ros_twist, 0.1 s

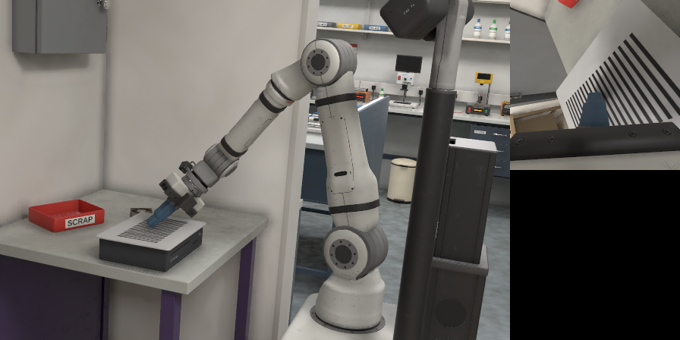R 557 -25 78, 61 36 -71, -36 -67 -65, 0. Camera -110 1328 544, 29 -93 -21, -95 -31 8

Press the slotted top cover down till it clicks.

twist: {linear: {x: -0.006, y: -0.001, z: -0.010}, angular: {x: 0.00, y: 0.00, z: 0.00}}
gripper: {position: 0.000}
